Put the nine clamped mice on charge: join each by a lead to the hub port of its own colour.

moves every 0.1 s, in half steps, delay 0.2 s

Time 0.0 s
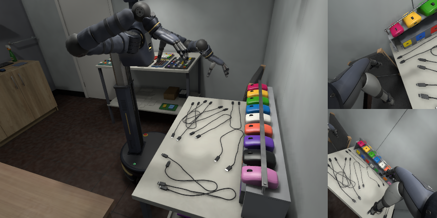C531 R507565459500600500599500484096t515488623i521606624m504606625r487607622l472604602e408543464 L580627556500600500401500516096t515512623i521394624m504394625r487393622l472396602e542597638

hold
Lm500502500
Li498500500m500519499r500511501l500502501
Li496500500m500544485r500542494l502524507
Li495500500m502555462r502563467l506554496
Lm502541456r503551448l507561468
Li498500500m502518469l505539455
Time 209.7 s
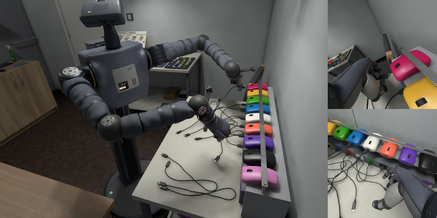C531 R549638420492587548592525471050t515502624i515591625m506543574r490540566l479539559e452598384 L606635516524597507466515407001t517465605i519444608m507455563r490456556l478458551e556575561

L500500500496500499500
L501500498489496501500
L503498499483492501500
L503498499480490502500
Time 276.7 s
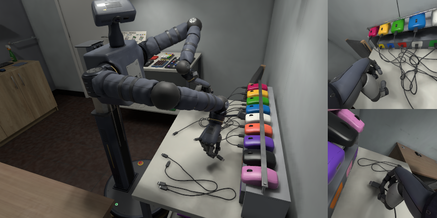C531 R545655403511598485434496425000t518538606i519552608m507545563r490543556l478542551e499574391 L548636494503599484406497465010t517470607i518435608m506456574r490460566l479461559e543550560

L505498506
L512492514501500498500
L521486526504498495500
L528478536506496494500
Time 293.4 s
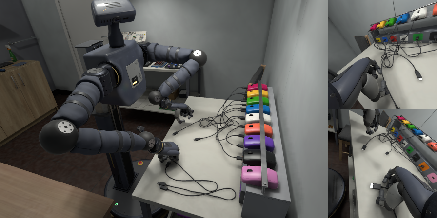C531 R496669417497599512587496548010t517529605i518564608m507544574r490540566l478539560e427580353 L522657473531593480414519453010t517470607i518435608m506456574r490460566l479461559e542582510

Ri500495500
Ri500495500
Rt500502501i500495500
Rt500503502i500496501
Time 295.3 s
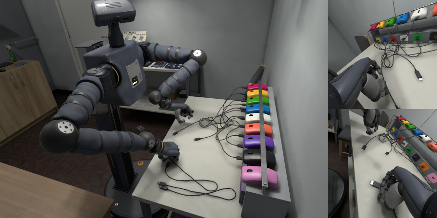C531 R496669417498599512587496548000t518537605i520551607m507544571r490541563l479540557e427580353 L522656473531593480414519453010t517470607i518435608m506456574r490460566l479461559e542582510

hold
R500494494500502500500
R506476489500508500500
R518452483500520500500i500496498
R528438477500534500500r500500499l500500499
R541450471499550502500m500500499
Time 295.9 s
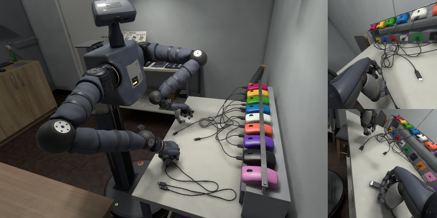C531 R497666415498599513590496544000t518537606i520552608m507544571r490541563l479540557e425579353 L522657473531593480414519453010t517470607i518435608m506456574r490460566l479461559e542582510

R553468466499564502500m500500498r500500498
R557480465500568500500t501504499l500500499
R559486466501570498500
R554492467501572498500
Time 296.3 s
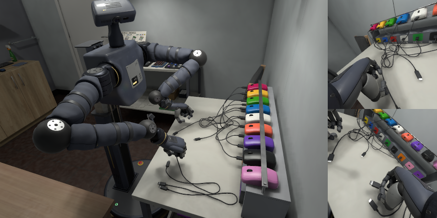C531 R507656409502599512600497506000t518537606i519551608m507544569r490541562l479540556e423579353 L522656473531593480414519453010t517470607i518435608m506456574r490460566l479461559e542582510

R551494472500570500500m500500501r500500501
R548496475500570500500l501500501
R543500478500570500500
R540502481500570500500e593508519
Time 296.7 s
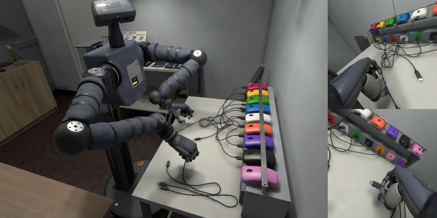C531 R519654402509599510589497455000t518537606i519551608m507544569r490541561l478540555e435581353 L522656473531593480414519453010t517470607i518435608m506456574r490460566l479461559e542582510

R537502482497570501500e595506524
R537500482497570501500e591512531
R534504485500570500500e582518534
R531506487500570500500
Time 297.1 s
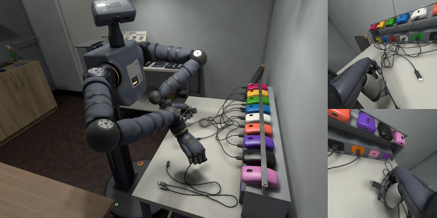C531 R528655397513599504554496416000t518537606i519551608m507544569r490541562l479540556e454584357 L522657473531593480414519453010t517470607i518435608m506456574r490460566l479461559e542582510

R531504487499568502500 L499500497499500502500
R533504487499568502500 L491496482498500512500
R536508486500568500500e568500544 L484492464495502523500
R541514482500566500500e569480547 L476490442491504537500
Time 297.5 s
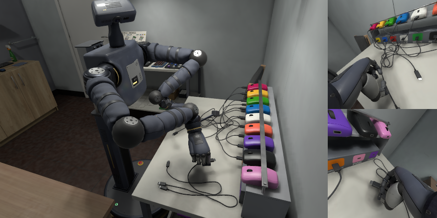C531 R535655393513599497505497400000t518537606i519551608m507544569r490541562l479540556e471588365 L522657472529594480413517453010t517470607i518435608m506456574r490460566l479461559e542582510

R549514478498560499500e564482549 L471490432488506544500
R549514478498542499500 L471490439487506540500
R542510480500522500500 L477492453490504532500
R523504486 L488496473494502519500
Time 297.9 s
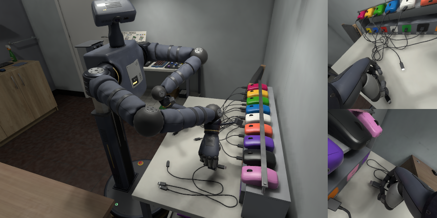C531 R544658389510599492459496409000t518537606i519551608m507544569r490541562l479540556e485587375 L516655460502596473411490455010t517470607i518435608m506456574r490460566l479461559e544581513

hold
R500500500 L498498499
hold
Rr500500499l500500499
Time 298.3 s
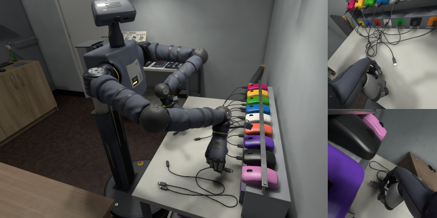C531 R549659387509599491454497411000t518537606i519551608m507544569r490541562l479540556e489588379 L513654455491595470413478457010t517470607i518435608m506456574r490460566l479461559e544582515

Rm500500499
R503500499
R508500496499496497500
R512500495497494495500
R514500494497494495500
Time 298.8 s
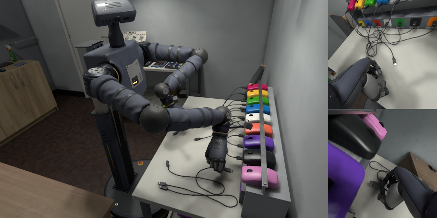C531 R549659387510599491454497411000t518537606i519551608m507544569r490541561l479540555e489588379 L513654455491595470413478457010t517470607i518435608m506456574r490460566l479461559e544582515

R514498494497494495500
R514498496497494495500
R514500496497494495500
R514500494495494494500
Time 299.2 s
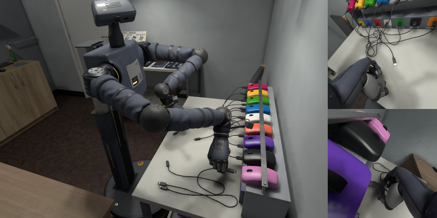C531 R552659386513599490458496409000t518537606i519551608m507544569r490541561l479540555e490588380 L513654455491595470413478457010t517470607i518435608m506456574r490460566l479461559e544582515

R512498495
hold
hold
hold
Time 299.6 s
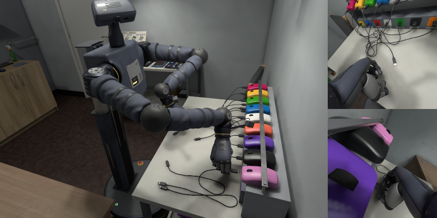C531 R555659385517598488461496408000t518537606i519551608m507544569r490541561l479540555e490587380 L513654455491595470413478457010t517470607i518435608m506456574r490460566l479461559e544582515

R502500501501498498500
R502498501
R503500499
hold
R502500501
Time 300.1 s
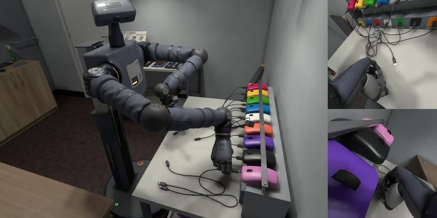C531 R556659385518598489462496407000t518537606i519551608m507544569r490541561l479540555e490587380 L513654455491595470413478457010t517470607i518435608m506456574r490460566l479461559e544582515

R504500501
R504498499
R505500497
R505500497
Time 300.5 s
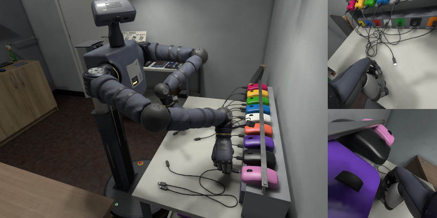C531 R556659384518598489462496408000t518537606i519551608m507544569r490541561l479540555e490587380 L513654455491595470413478457010t517470607i518435608m506456574r490460566l479461559e544582515

R507500498i501495497
hold
Rt501504498
Rm500500501
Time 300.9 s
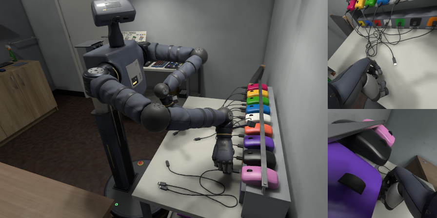C531 R557659384518598489462496408000t517537606i519551608m507544569r490541561l479540555e490587381 L513654455491595470413478457010t517470607i518435608m506456574r490460566l479461559e544582515

Rr500500501l500500501
hold
R499498502
R492500504
R492500504
R493500502
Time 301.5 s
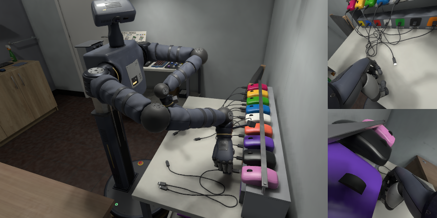C531 R557659384518598489462496407000t517537606i519551608m507544569r490541562l479540556e490587380 L513654455491595470413478457010t517470607i518435608m506456574r490460566l479461559e544582515

R496498499t501505498i501494497m499500499r500500499l500500499
R499498496t501506497m500500498r500501498l500500498
R503500497i501493496m500500497r500500497
R503502499t502508496i502493495m500500497l500501498
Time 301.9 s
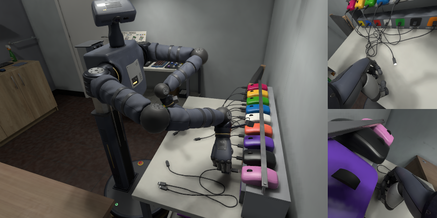C531 R556659385518598489462496407000t517537606i519551608m507543569r490541562l479540556e490587380 L513654455491595470413478457010t517470607i518435608m506456574r490460566l479461559e544582515

R502502501i502492495r499501497l500501498
R503500499t502509496m500501498l501501498
R503498499m500501498r500501498l500501498
R504498499m500501498r500501498
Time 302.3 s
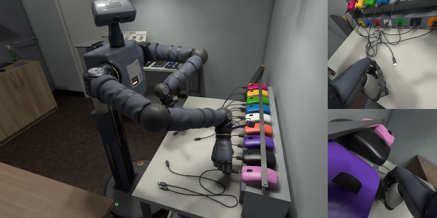C531 R556659384518598489462496408000t517537606i519551608m507544566r490541559l478541553e490587380 L513654455491595470413478457010t517470607i518435608m506456574r490460566l479461559e544582515

R507500498m500501498
R507500498i502491494
hold
Rt502511494i502490493
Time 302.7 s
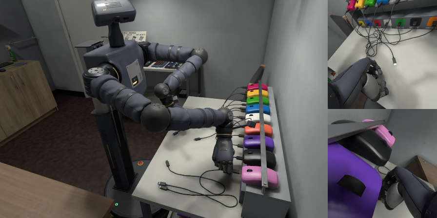C531 R557659384518598489462496408000t517537606i519551608m507545563r490543556l478542551e490587380 L513654455491595470413478457010t517470607i518435608m506456574r490460566l479461559e544582515

Rt503513493i503488492
Rt503514492i503487490
Ri503486490
Rt503515491m500499501
R504500499t503516491i504485489
R505502497t503516490
Rt503517490i504484488
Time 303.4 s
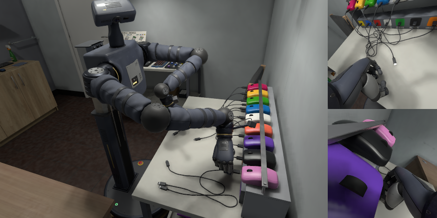C531 R557659384518598489462496407000t517537606i519551608m507545563r490543556l478542551e490587381 L513654455491595470413478457010t517470607i518435608m506456574r490460566l479461559e544582515

R504502499
R504502499t503518489i504483487
hold
R503500497
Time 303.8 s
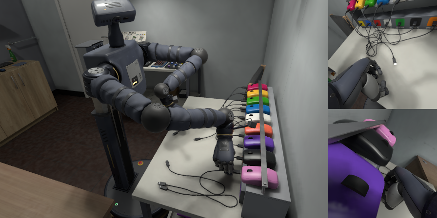C531 R557660384518598489462496407000t517538606i519551608m507544564r490543556l478542551e491588381 L513654455491595470413478457010t517470607i518435608m506456574r490460566l479461559e544582515

hold
Rm500501499
hold
hold
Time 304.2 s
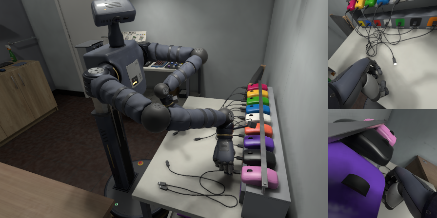C531 R557660384518598489462496407000t517538606i519551608m507545563r490543556l478542551e491588381 L513654455491595470413478457010t517470607i518435608m506456574r490460566l479461559e544582515

R504498499
R507498498
R509498497
R511498497
R512498495
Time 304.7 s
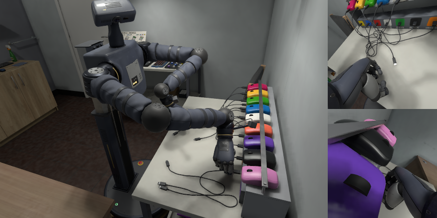C531 R558660384518598489462496407000t517538606i519551608m507545563r490543556l478542551e491588381 L513654455491595470413478457010t517470607i518435608m506456574r490460566l479461559e544582515

R509500497
hold
hold
hold
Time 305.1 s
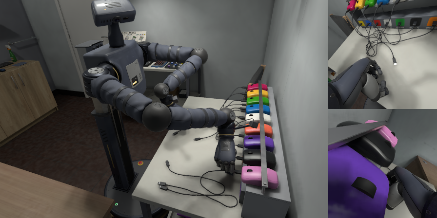C531 R559660384518598489462496408000t517538606i519551608m507545563r490543556l478542551e491588382 L513654455491595470413478457010t517470607i518435608m506456574r490460566l479461559e544582515

R503500499t503516490i503485488m500499501 L481496494502506492500
R500500500t502506496i501497494m500499505r500500503l500499501 L460488487505512485500e479506447
Rt501494499i499510499m500499508r500497506l500499504 L451484483506514481500e471518439
R497498501t501490501i498515500m499499510r500498505l501498505 L455486484505514483500e471526447
R481488507t501488502i498515501 L471492491e480522469
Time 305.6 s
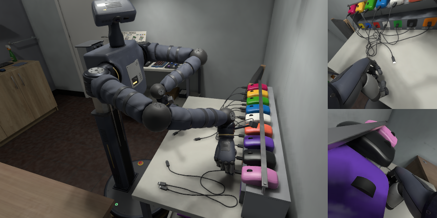C531 R559660384518598489462496407000t517538606i519551608m507544564r490543557l478542552e491588381 L509652454495596472410484461010t517470607i518435608m506456574r490460566l479461559e542582510

R462476513499504502500i499508501r500500502 L490498499501502496500e493512489
R446472512499526502500t500498500i500502500m500500501r500500502l500500502
R436478509500550500500r500500502e496478492
R440490504500568500500i500499500r500500502l500500502e509464505
